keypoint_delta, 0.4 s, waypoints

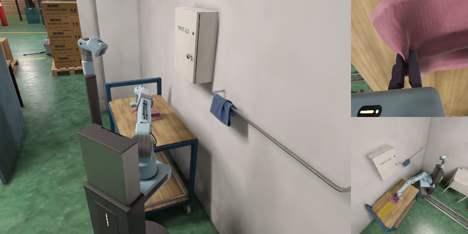R -278 920 1787, -10 97 23, 93 1 38, 8. Base. Camera 1794, 1 48 88, 100 -3 0

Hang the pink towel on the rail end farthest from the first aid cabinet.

R500470500507500503492500497 B500500500
